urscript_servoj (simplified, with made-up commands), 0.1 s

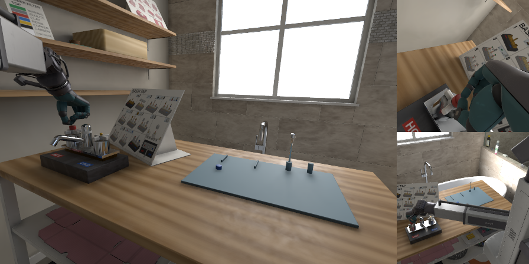R joints -53 89 166 -17 -55 30, 526 588 132, -1 1 -100, 88 48 0, 0, tips 17 40 104, 20 53 102, 6 36 86, -9 31 78, -18 32 70. Torso joints 705. Base. Camera 201 -141 273, 83 52 -22, 54 -84 3
servoj([-0.9275, 1.5518, 0.166, -0.2953, -0.9681, 0.5301])
rq_move(255)
set_thumb([0.017, 0.040, 0.104])
set_index([0.020, 0.053, 0.102])
set_middle([0.006, 0.036, 0.086])
set_ring([-0.009, 0.031, 0.078])
set_little([-0.018, 0.032, 0.070])
set_torso([0.705])
set_base([0.000, 0.000, 0.0000])

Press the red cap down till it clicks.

servoj([-0.9277, 1.5404, 0.167, -0.2979, -0.9574, 0.5346])
set_thumb([0.017, 0.043, 0.104])
set_index([0.019, 0.052, 0.102])
set_ring([-0.009, 0.031, 0.077])
set_little([-0.018, 0.032, 0.071])
